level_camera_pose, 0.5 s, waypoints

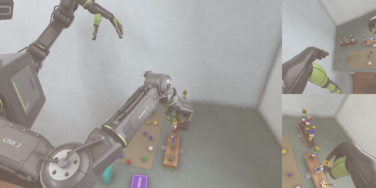R 118 385 508, -8 98 16, 92 1 39, 8, tips 15 30 124, 15 62 126, 6 44 70, -9 41 63, -21 39 57. L -153 105 758, 0 100 0, -97 0 -24, 96, tips 15 12 123, 21 -106 124, 4 -106 125, -13 -107 122, -28 -104 102. Base. Camera 544, -2 47 88, 100 4 0
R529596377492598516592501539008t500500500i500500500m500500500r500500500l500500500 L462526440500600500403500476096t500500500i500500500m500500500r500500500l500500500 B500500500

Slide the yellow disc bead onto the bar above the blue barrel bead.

R529604377493598516592501539000t500504499i500496499
